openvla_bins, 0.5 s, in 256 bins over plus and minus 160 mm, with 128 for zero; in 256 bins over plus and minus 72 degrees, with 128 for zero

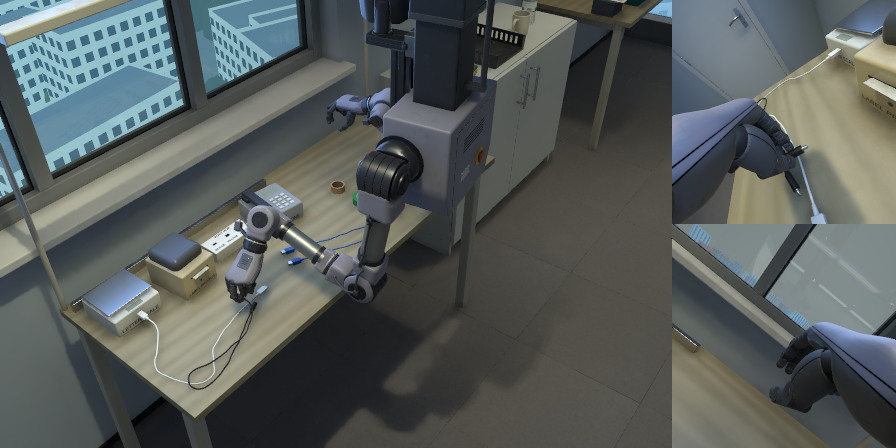R 1 -333 2261, -39 53 75, -76 -64 6, 28, tips 15 25 124, 22 68 126, 5 68 125, -11 40 66, -27 38 60. L -260 192 1845, -1 79 61, 52 -52 68, 4, tips 14 -35 125, 21 -55 126, 5 -54 124, -12 -43 56, -28 -40 51. Base. Camera 1339, -4 -78 -62

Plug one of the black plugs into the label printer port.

128 128 128 128 128 128 75 128 128 128 128 128 128 128 128 128 128 128 128 128 128 128 112 123 139 128 128 127 0 128 128 128 128 129 128 128 127 128 128 128 128 128 128 128 128 128 128
